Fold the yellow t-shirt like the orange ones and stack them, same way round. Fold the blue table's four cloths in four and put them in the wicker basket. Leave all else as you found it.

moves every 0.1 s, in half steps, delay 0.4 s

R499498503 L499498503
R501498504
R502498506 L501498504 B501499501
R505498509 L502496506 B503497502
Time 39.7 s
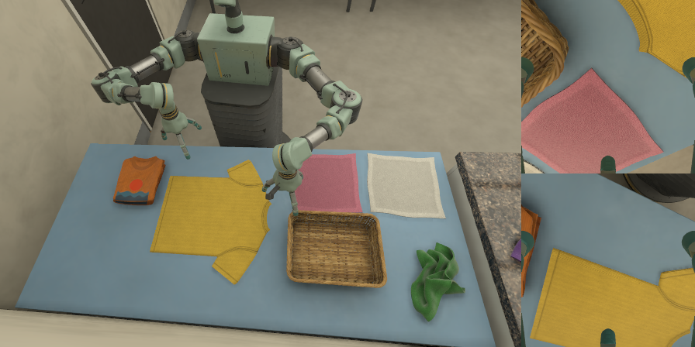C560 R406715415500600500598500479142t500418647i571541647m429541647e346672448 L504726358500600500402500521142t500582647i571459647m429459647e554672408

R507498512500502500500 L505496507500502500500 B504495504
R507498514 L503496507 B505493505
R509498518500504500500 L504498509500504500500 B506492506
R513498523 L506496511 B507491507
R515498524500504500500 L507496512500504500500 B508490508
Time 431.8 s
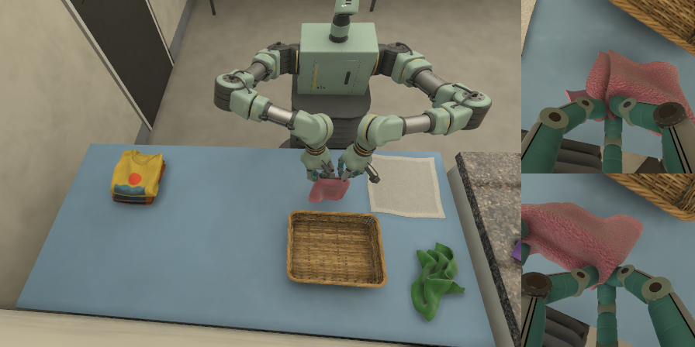C560 R530713365510599491401511511001t500483644i507499646m497500645e463649407 L555713363484598494440485421005t500510645i504493645m486499646e632657385

R497510424479500501500 L499510423479500501500
R498512426479500501500 L500510425479500501500
R497512430482502503500 L499512430481500501500
R496512433482502503500 L499514434482500503500
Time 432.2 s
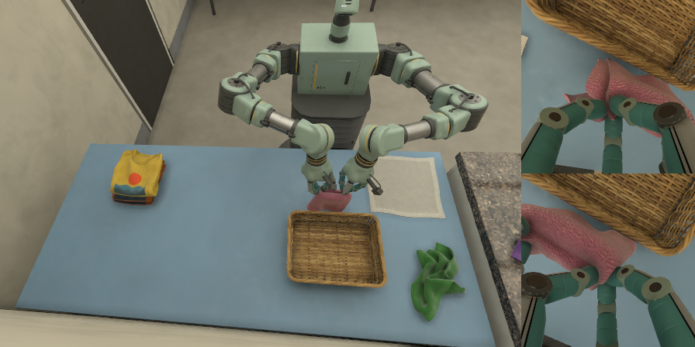C560 R529714353509598481401511510001t500483644i507499646m497500645e467650405 L554714351483597485440478423005t500510645i504493645m486499646e630658385

R497512441484500502500 L499514441484500502500
R497512446484500502500 L499512447484500502500
R498510454487500500500 L500510455487498500500
R497508463489500500500 L499508464489498500500
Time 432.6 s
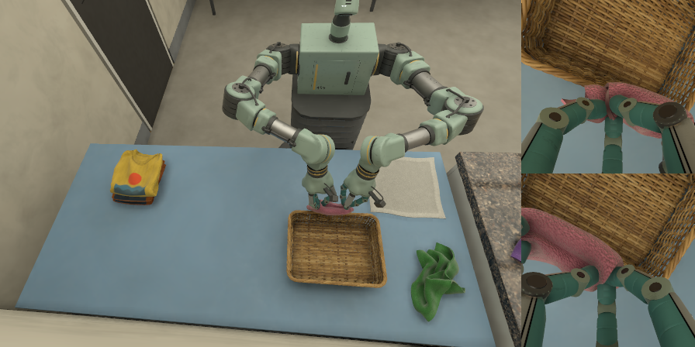C560 R529716341508596472401511509001t500483644i507499646m497500645e470653403 L554716338483595475440469426005t500510645i503493645m486499646e628660384

R498506477 L500504477
R498502490496500500500
L499498498498500501500
L501498502498500501500
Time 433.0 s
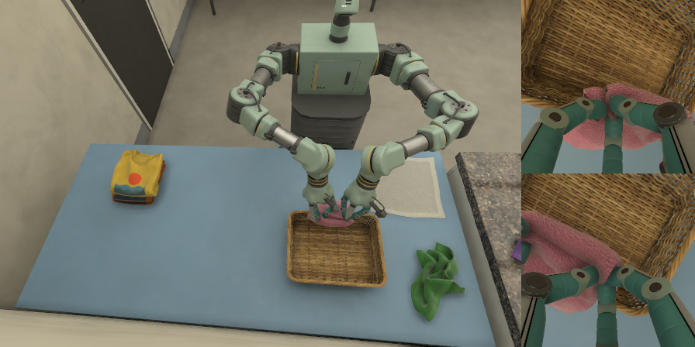C560 R528719331507593464401511509001t500483644i507499646m497500645e472656401 L553719329482593467441463428005t500510645i503493645m486499646e626663383

hold
hold
hold
hold
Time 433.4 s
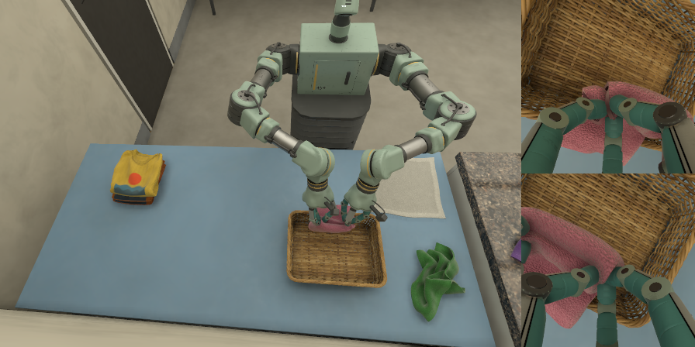C560 R528720329507592462401511508001t500483644i507499646m497500645e473657400 L553719327482592465441462429005t500510645i503493645m486499646e625664382

hold
hold
hold
hold
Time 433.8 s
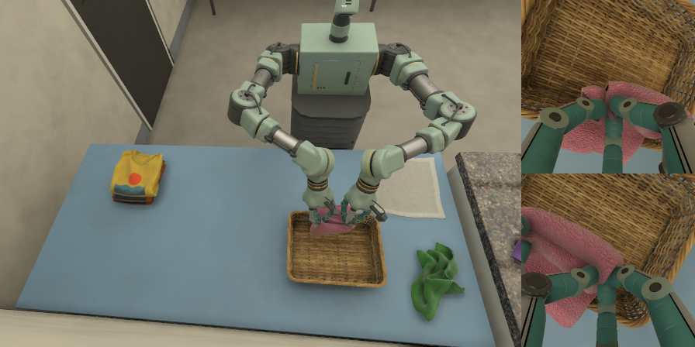C560 R528720329507592462401511508001t500483644i507499646m497500645e473657400 L553719327482592465441461429005t500510645i503493645m486499646e625664382

hold
hold
hold
hold
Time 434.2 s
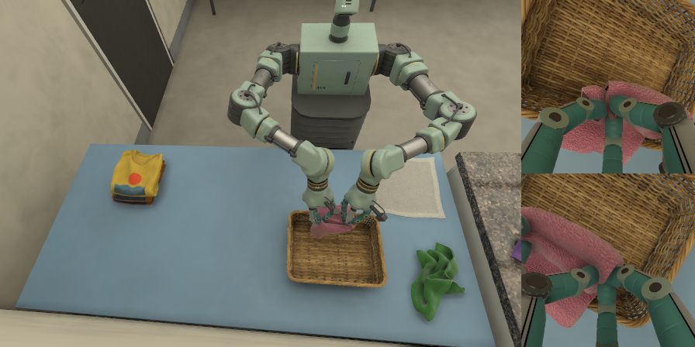C560 R528720329507592462401511508001t500483644i507499646m497500645e473657400 L553719327482592465441461429005t500510645i503493645m486499646e625664382

hold
hold
hold
hold
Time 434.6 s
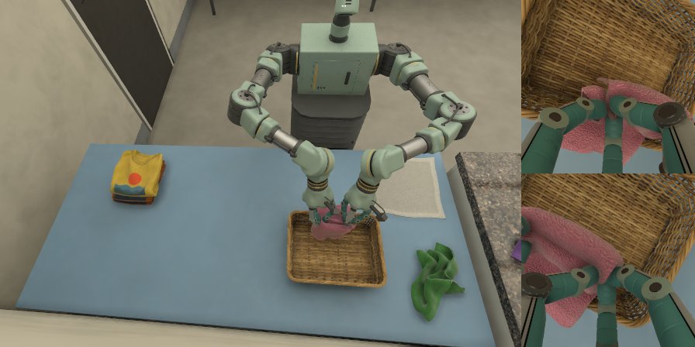C560 R528719329507592462401511508001t500483644i507499646m497500645e473657400 L553719327482592465441461429005t500510645i503493645m486499646e625664382

hold
hold
hold
hold
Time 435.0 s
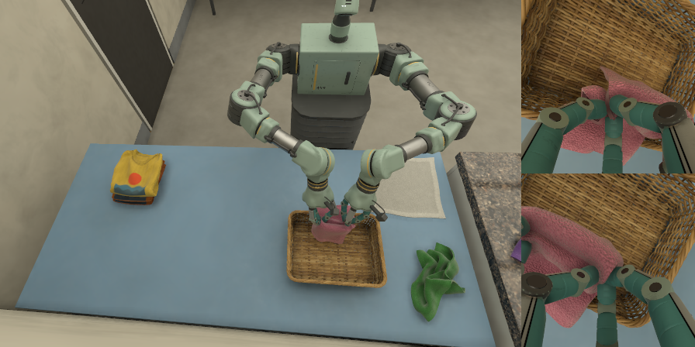C560 R528719329507592462401511508001t500483644i507499646m497500645e473657400 L553719327482592465441461429005t500510645i503493645m486499646e625664382

hold
hold
hold
hold
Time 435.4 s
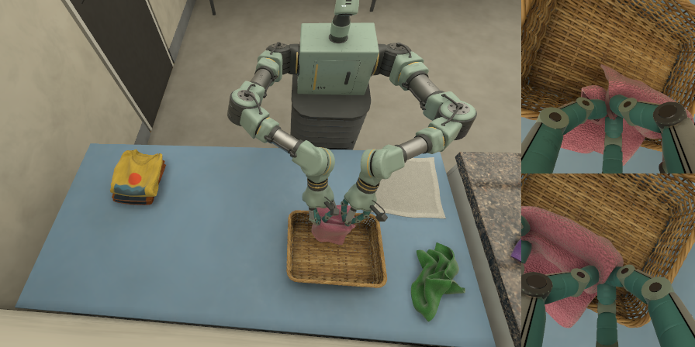C560 R528719329507592462401511508001t500483644i507499646m497500645e473657400 L553719327482592465441461429005t500510645i503493645m486499646e625664382

hold
hold
hold
hold
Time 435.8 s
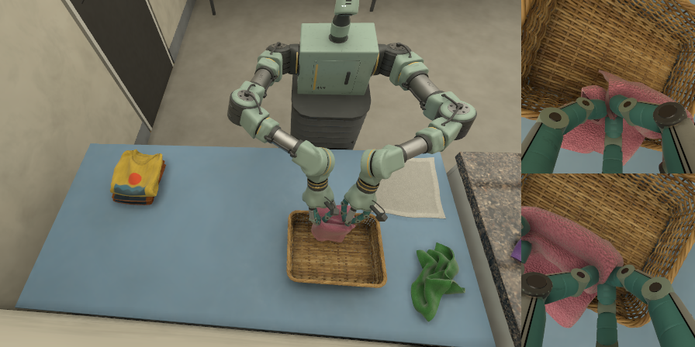C560 R528720329507592462401511508001t500483644i507499646m497500645e473657400 L553719327482592465441461429005t500510645i503493645m486499646e625664382

hold
hold
R499484503503500501500 L501484504503500501500
R500470504506500500500 L501470504506500500500
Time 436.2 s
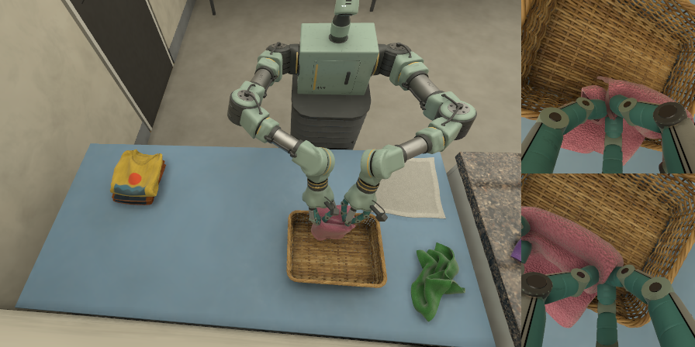C560 R528719329507592462401511508001t500483644i507499646m497500645e473657400 L553719327482592465441461429005t500510645i503493645m486499646e625664382

R500454506511500500500 L500454506511500500500
R502446510515500499500 L501446508513500500500
R502442512516500498500 L502444512515500499500
R504442516516500498500 L504444516517500500500
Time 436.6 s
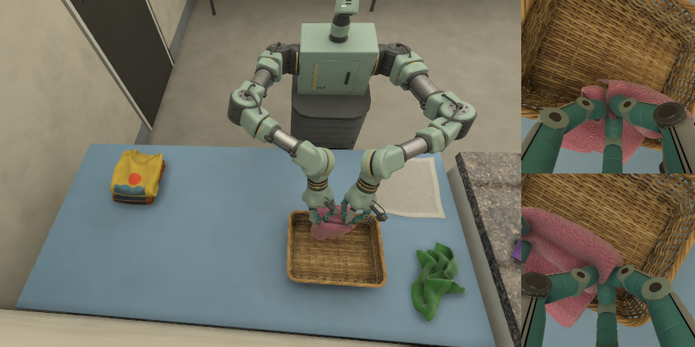C560 R528719329507592463401511508001t500483644i507499646m497500645e473657400 L553719327481592466441462429005t500510645i503493645m486499646e625664382

R503448520519500499500 L506450521519500499500
R504458526521500499500 L506458528521500499500
R506468538523500498500 L506468538523500498500
R507476553525500497500 L506476551525500497500
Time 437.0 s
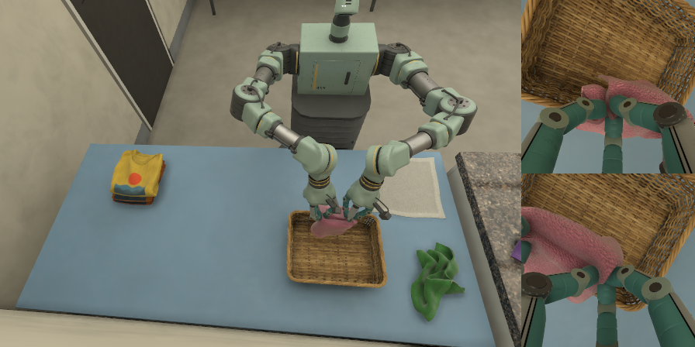C560 R528711330508595470401511509001t500483644i507499646m497500645e476653400 L553711328482594472441467426005t500510645i503493645m486499646e623660383

R506482568525500499500 L508482566525500497500
R506484579525500499500 L510486577525500497500
R508490583525500499500 L510490584525500497500
R508494585523502498500 L510494584525500497500
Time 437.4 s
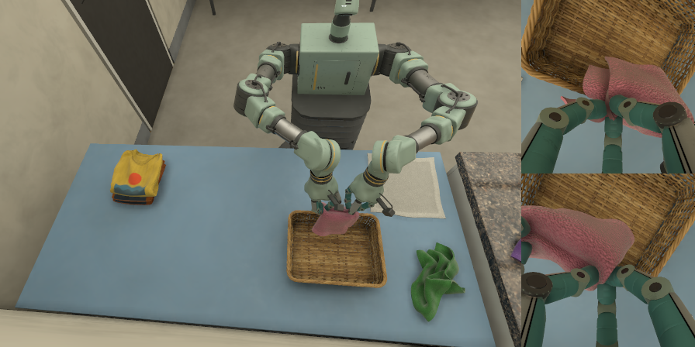C560 R529705335509598481401511510001t500483644i507499646m497500645e479649401 L554705332482597484441476423005t500510645i503493645m486499646e621655384

R508504583521502499500 L510504584521500499500
R508514583516502498500 L509514582517500500500
R506526579515500499500 L509526580515500499500
R508536574513500500500 L508534574515500499500
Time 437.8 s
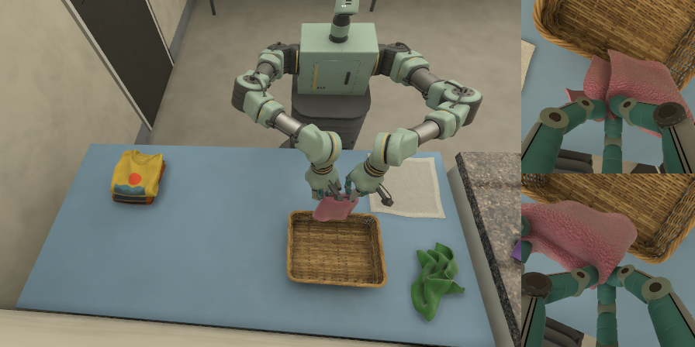C560 R531703346510599494401510511001t500483644i507499646m497500645e478646403 L556703344484599497440487421005t500510645i503493645m486499646e623653385

R505540560513500500500 L508540561512500498500
R505542547512500498500 L507544547512500498500
R503544531510500498500 L506546532510500498500
R504548522508500499500 L504548522508500499500
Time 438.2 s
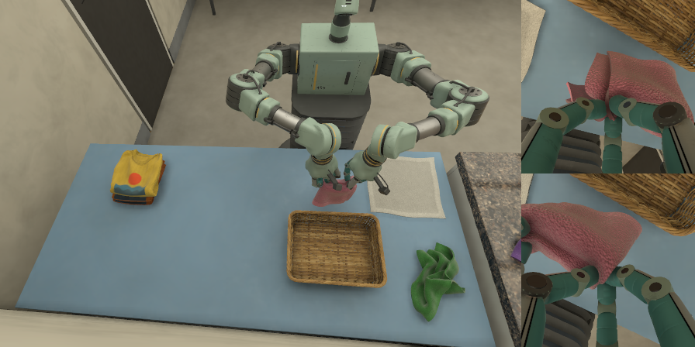C560 R532706359511599503401510513001t500483644i507499646m497500645e474646404 L557706357484599506440495420005t500509645i503493645m486499646e628654386

R501548515 L503548514506500500500
R502550510504500500500 L504548509
R500544506 L503544507504500500500
R500540506504500499500 L502538506
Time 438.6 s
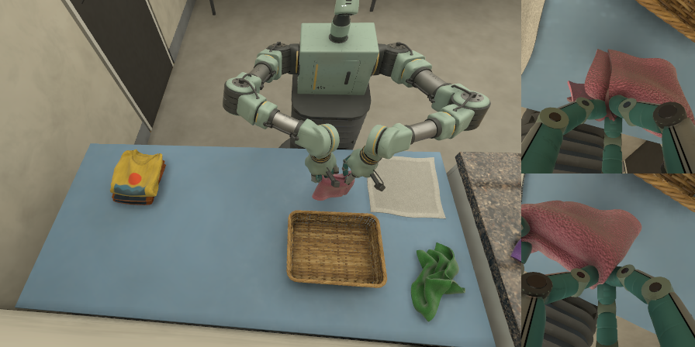C560 R533712366512599509401510513001t500483644i507499646m497500645e470650404 L558713364485598512440501420005t500509645i503493645m486498647e631658385

R500526504 L501526502
L501514502
hold
hold
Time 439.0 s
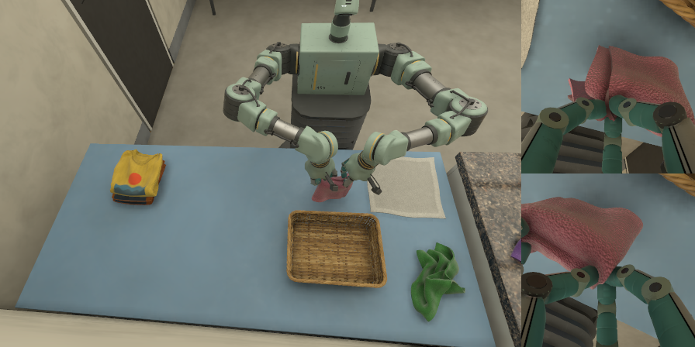C560 R534720368511599512401510513001t500483644i507499646m497500645e470654402 L558720366485598515440503420005t500509645i503493645m486498647e632663384

hold
hold
hold
hold
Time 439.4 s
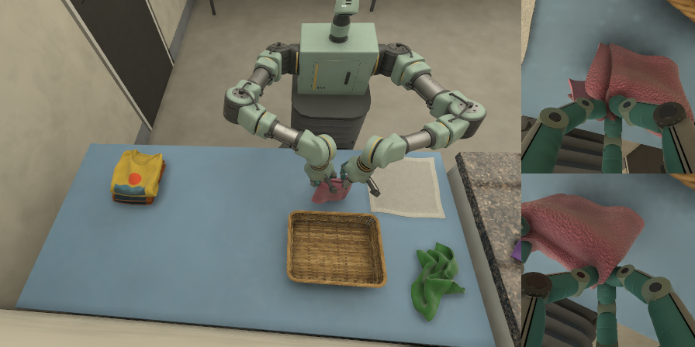C560 R534723368512598513401510513001t500483644i507499646m497500645e469657402 L558723366485598515440503420005t500509645i503493645m486498647e633665384

hold
hold
hold
hold
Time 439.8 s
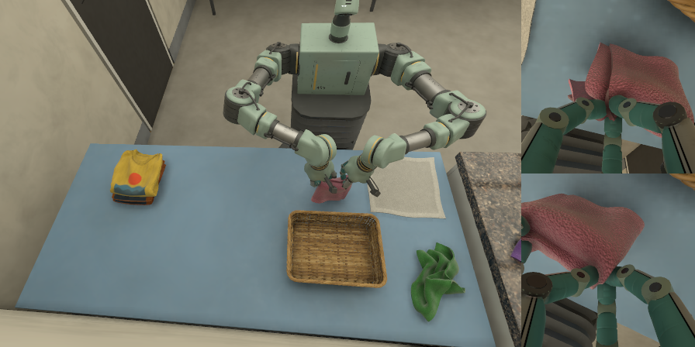C560 R534723368512598513401510513001t500483644i507499646m497500645e469657402 L558723366485598515440503420005t500509645i503493645m486498647e633665384

hold
R498500490 L500500489
R498502477 L498502477
R499504462498502501500 L497504463
R498506454 L498504454
R496506444 L497504446501498497500
R496504439 L496502439
R496502433496500501500 L496502433497498499500
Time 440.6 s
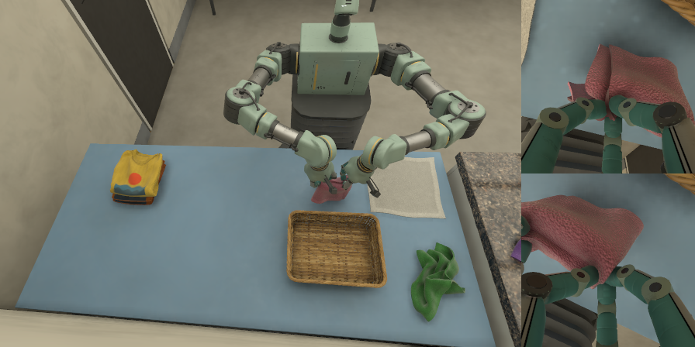C560 R533723367512598513401510513001t500483644i507499646m497500645e470657401 L558723365485598515440503420005t500509645i503493645m486498647e632665384

R495500429494500500500 L494500427494500500500
R495500425492500501500 L495500425489500500500
R493498426490500502500 L495498425489500500500
R494498427485500501500 L496498427485500501500
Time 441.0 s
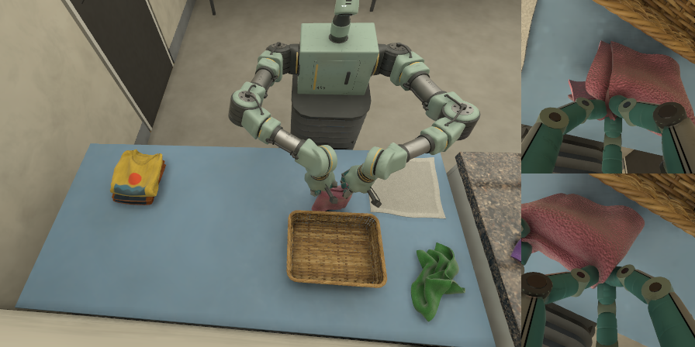C560 R533724359512599512402510514001t500483644i507499646m497500645e475658399 L558724357485598516441504420005t500509645i503493645m486498647e627665383

R494500432482500503500 L496500431484500502500
R496502438477500502500 L496504438479500501500
R493506443475502503500 L496506444475500501500
R496508450475500501500 L496508450475500501500
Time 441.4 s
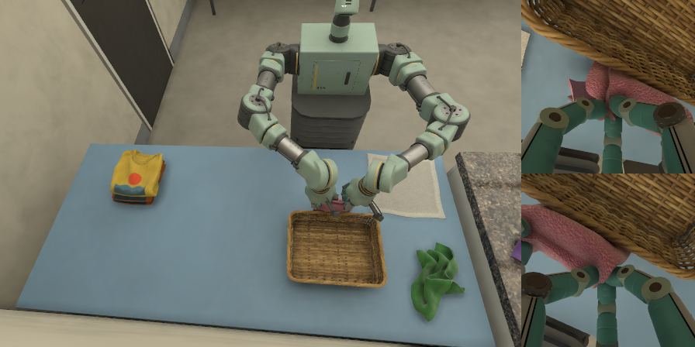C560 R532725347512599509401510514001t500483644i507499646m497500645e482660397 L557725344485598512441501419005t500509645i503493645m487498647e621665382

R495508457477500502500 L496508456475500503500
R496508465479500501500 L497508465479500501500
R496506472484500502500 L498506471484500502500
R498504484487500500500 L498504484
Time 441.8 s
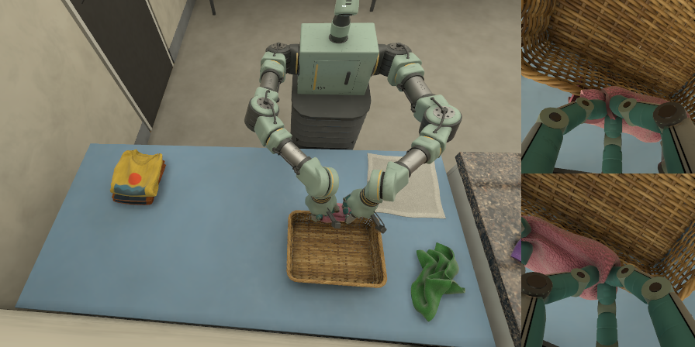C560 R531725335510599499401510513001t500483644i507499646m497500645e486661395 L556725333484599503441493420005t500509645i503493645m487499646e616666381

L499500492494500500500
L500498500
hold
hold
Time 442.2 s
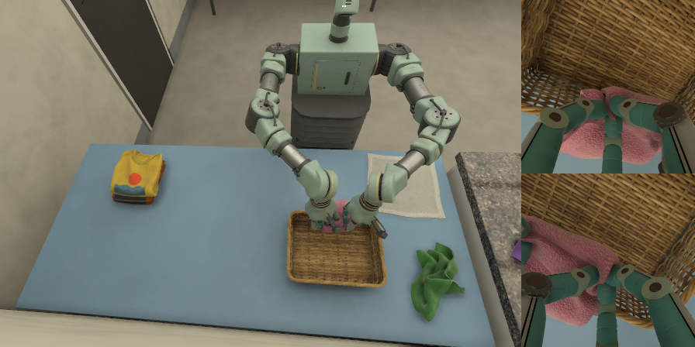C560 R531727328509599488401511511001t500483644i507499646m497500645e486663395 L555727326483598491441483421005t500510645i503493645m486499646e616668381

hold
hold
R499498503
hold
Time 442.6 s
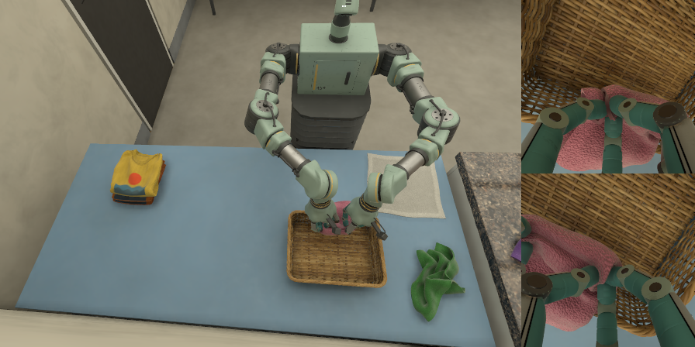C560 R530727327509598485401511511001t500483644i507499646m497500645e486663395 L555727325483598489441481422005t500510645i503493645m486499646e616668381

R497498503
L501498504
hold
hold
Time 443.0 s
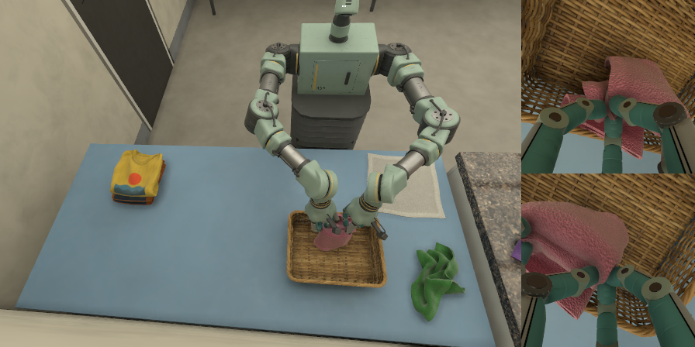C560 R530727327509598485401511511001t500483644i507499646m497500645e486663395 L555727325483598489441481422005t500510645i503493645m486499646e616668381

hold
hold
hold
hold
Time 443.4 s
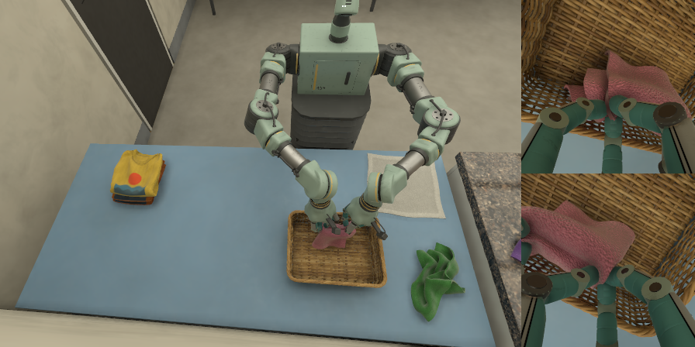C560 R530727327509598485401511511001t500483644i507499646m497500645e486663395 L555727325483598489441481422005t500510645i503493645m486499646e616668381

hold
R496510467492502501500 L498510467490500502500
R493524430484502502500 L496524431482500503500
R494538398477500502500 L492538398475500503500
R490548388474500504500 L492550388471500502500
R490564395467500504500 L492566392465500503500
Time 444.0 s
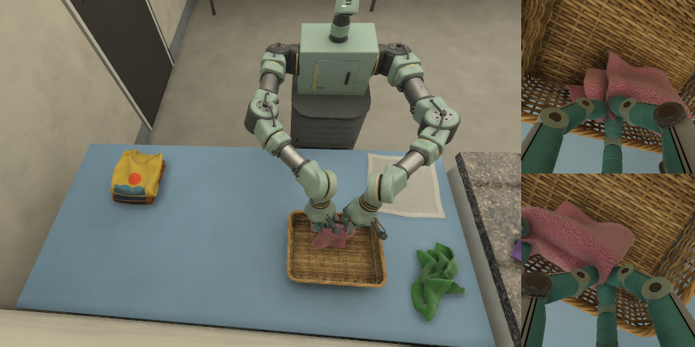C560 R530727327509598485401511511001t500483644i507499646m497500645e486663395 L555727325483598489441481422005t500510645i503493645m486499646e616668381

R491572414463500503500 L494572410462500501500
R493562441467500504500 L496560438467500502500
R496540467475500503500 L496540465475500503500
R498518488 L499518485
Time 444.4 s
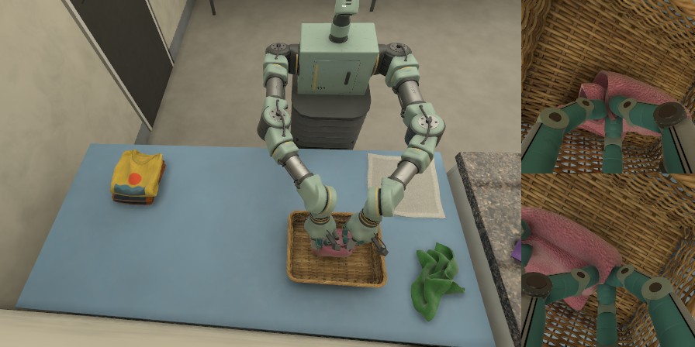C560 R529734311508596474401511510001t500483644i507499646m497500645e495671393 L554734309481596477441471425005t500510645i503493645m487499646e608674380

hold
hold
hold
hold
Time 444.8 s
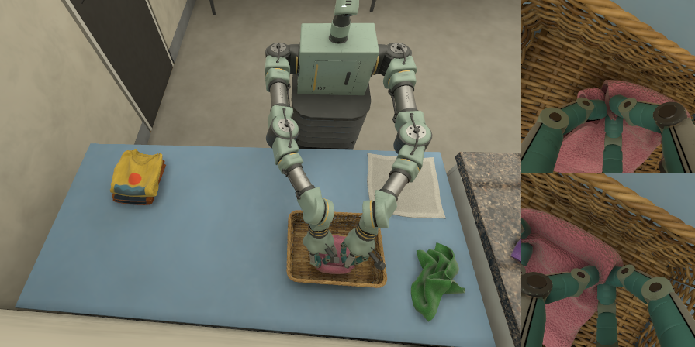C560 R528743300507591459401511508001t500483644i507499646m497500645e502681392 L552743298480590462441458431005t500510645i503493645m487499646e603683380

hold
hold
R497496510
hold
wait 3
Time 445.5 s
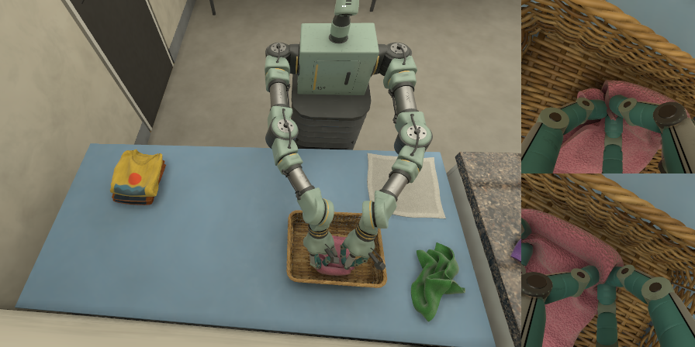C560 R528744299506590458401511508001t500483644i507499646m497500645e501682392 L552744297480590460441456432005t500510645i503493645m487499646e604684380

R500486506497500499500 L501486504497498499500
R500476504496500500500 L501476502496498500500
R499460503492500501500 L500462500491498499500
R498452501490500502500 L501452497489500500500
R497446497487500500500 L500446496489500498500
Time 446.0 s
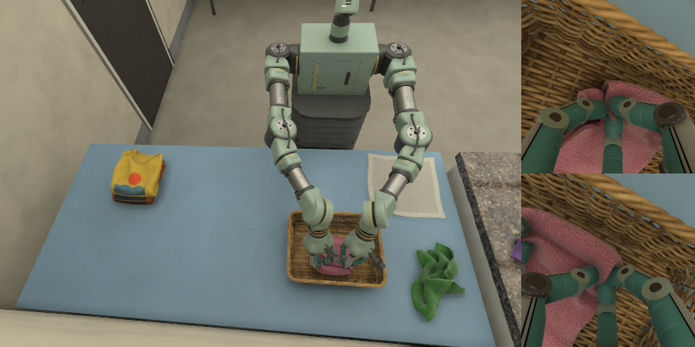C560 R528744300506590458401511508001t500483644i507499646m497500645e500681392 L552744297480590461441456432005t500510645i503493645m487499646e604684380

R497442493487498500500 L502442493487500499500
R498442490485498499500 L500440489485500499500
R497440486481500501500 L500440487481500501500
R497444486481500501500 L500444483479500501500
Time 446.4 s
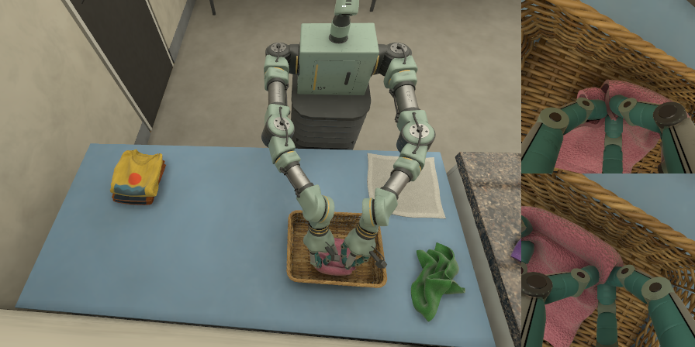C560 R528739299506589455401511508001t500483644i507499646m497500645e498678392 L552739297480588457442454433005t500510645i503493645m487499646e605681380

R498448484482500503500 L498448484480500503500
R498454484484500502500 L500456483484500502500
R497464486485500501500 L499462485485500501500
R497474493 L501474491
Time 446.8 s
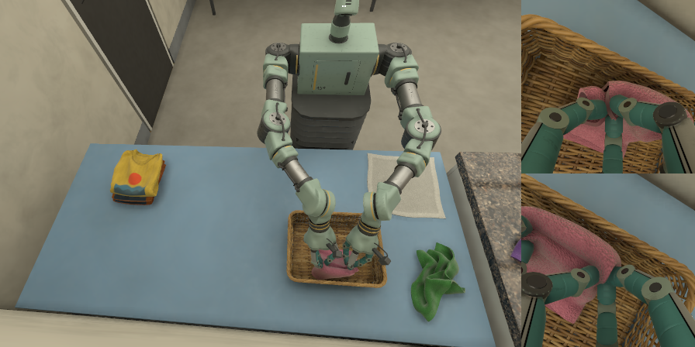C560 R528730297507585448401511506001t500483644i507499646m497500645e495674392 L552731294480585451442450436005t500510645i503493645m487499646e607677380

R497486499494500500500
hold
hold
hold
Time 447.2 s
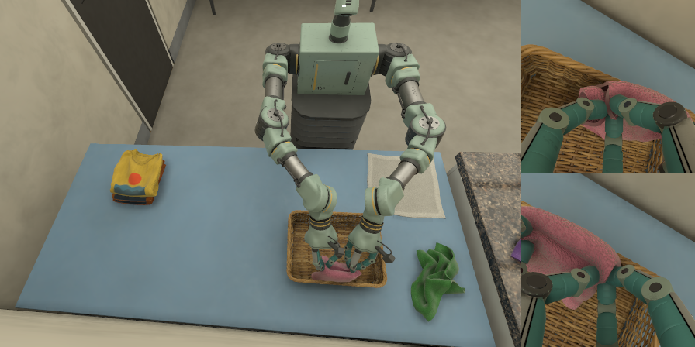C560 R527723293506580440401511505001t500483644i507499646m497500645e493670393 L552723291479580443442443442005t500510645i503493645m487499646e609674380

hold
hold
hold
hold
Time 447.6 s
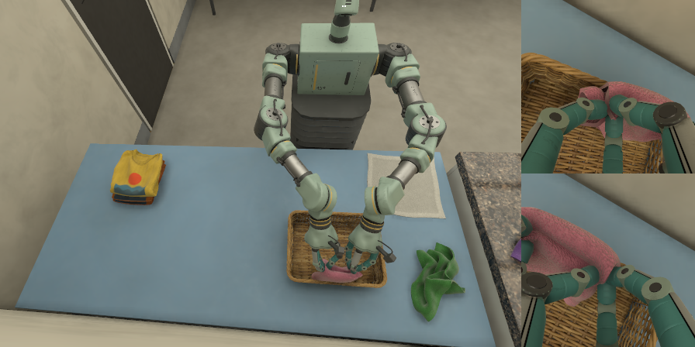C560 R527722292506578438401511505001t500483644i507499646m497500645e493670393 L552722290479578441442442443005t500510645i503493645m487499646e609673380

R497490499496500501500 L501492497496498501500
R497484493494500500500 L499486492492500501500
R498478484488500502500 L498478484488500502500
R497474482485502501500 L499474479486500503500
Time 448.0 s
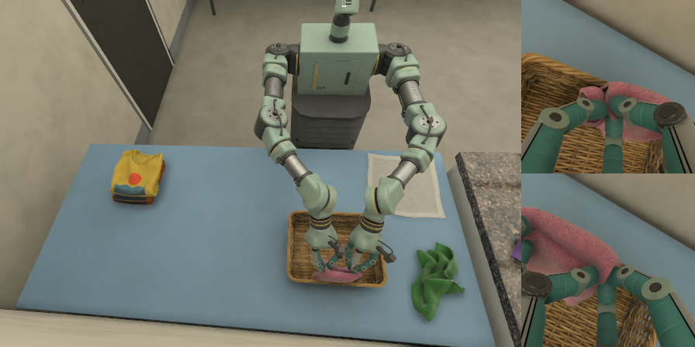C560 R527722292506578438401511505001t500483644i507499646m497500645e493670393 L552722290479578441442442443005t500510645i503493645m487499646e609673380

R497476482485502501500 L499472479486500503500
R498476484488502502500 L499476481488500502500
R498484490492500501500 L500482489490500502500
Li470522467
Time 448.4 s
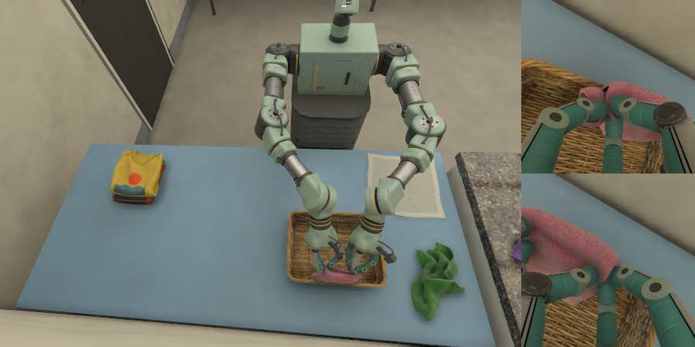C560 R527720291505577436401511504001t500483644i507499646m497500645e493670393 L552721289479576439442440445005t500510645i503493645m487499646e609674380

hold
R498496505
hold
hold
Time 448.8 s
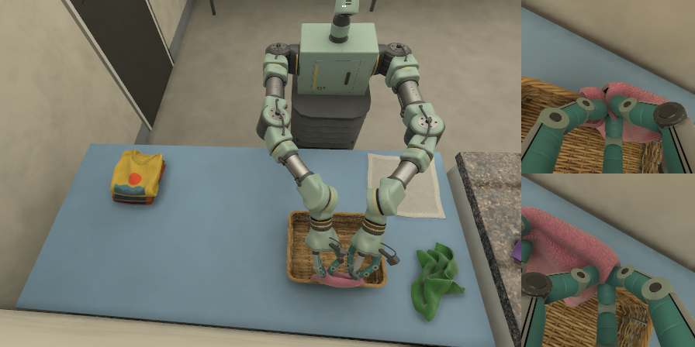C560 R527717287504572431401510504001t500483644i507499646m497500645e495670393 L551717285478572434443436449005t500510645i503493645m487500646e608673380

hold
hold
hold
hold
